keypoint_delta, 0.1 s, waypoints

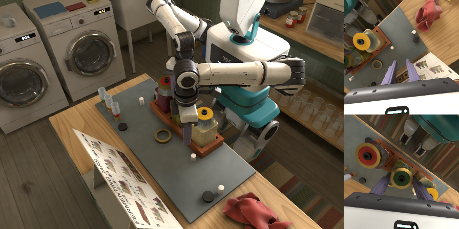R 24 752 822, -1 100 0, 89 0 -45, 74. L 23 696 567, 0 100 0, 12 0 -99, 32. Base. Camera 1824, -2 72 69, 100 3 0

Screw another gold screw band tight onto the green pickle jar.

R500500501544500534456499462 L500500500499501500500501500 B500500500
